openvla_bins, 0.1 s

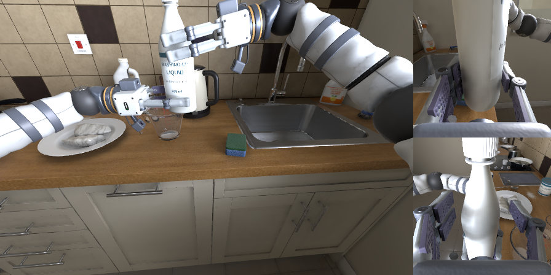R -68 -188 325, -97 24 5, -9 -54 84, 80. L -57 -96 384, 100 -4 1, 3 55 -84, 47. Camera 321, 0 -85 -53

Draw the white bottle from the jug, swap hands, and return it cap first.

135 126 128 128 128 128 170 128 128 128 128 128 128 77
